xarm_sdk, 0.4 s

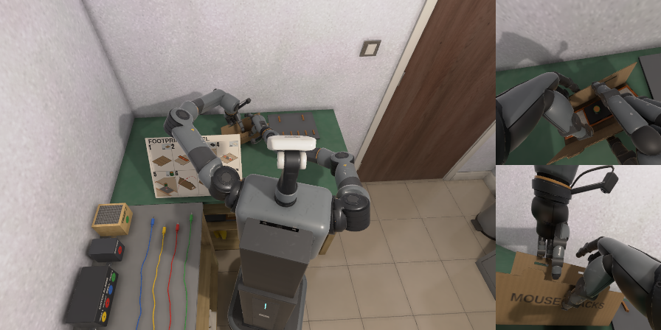R 638 269 965, 38 59 -71, 73 27 62, 62, tips 16 -8 123, 28 97 125, 6 44 75, -13 40 67. L 630 326 953, -6 -35 -93, -68 -67 30, 48, tips 17 -2 124, 28 -90 125, 6 -44 75, -13 -40 67. Base. Camera -421 -17 2026, 59 17 -79, 25 -97 -2
right.set_servo_cartesian([637.9, 269.2, 965.3, 138.7, -19.2, 126.7])
right.set_gripper_position(551)
right.move_thumb(16.1, -8.4, 123.0)
right.move_index(28.1, 96.8, 125.2)
right.move_middle(5.6, 43.8, 75.4)
right.move_ring(-13.1, 40.3, 66.7)
left.set_servo_cartesian([630.2, 325.8, 953.0, 162.2, -11.3, -41.9])
left.set_gripper_position(428)
left.move_thumb(16.9, -2.2, 123.7)
left.move_index(27.5, -90.1, 125.2)
left.move_middle(5.6, -43.8, 74.8)
left.move_ring(-13.1, -40.1, 66.9)
base.move(0.0, 0.0, 0.0)

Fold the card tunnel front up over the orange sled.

right.set_servo_cartesian([639.9, 270.8, 962.4, 138.3, -19.3, 126.5])
right.set_gripper_position(462)
right.move_thumb(18.2, 1.0, 124.6)
right.move_index(28.2, 97.0, 125.9)
right.move_middle(5.6, 43.7, 75.8)
right.move_ring(-13.2, 39.9, 65.9)
left.set_servo_cartesian([630.1, 326.3, 948.8, 161.8, -11.2, -42.0])
left.set_gripper_position(430)
left.move_thumb(16.4, -2.9, 123.0)
left.move_index(27.4, -89.9, 125.2)
left.move_middle(5.6, -44.7, 75.7)
left.move_ring(-13.1, -40.1, 67.0)
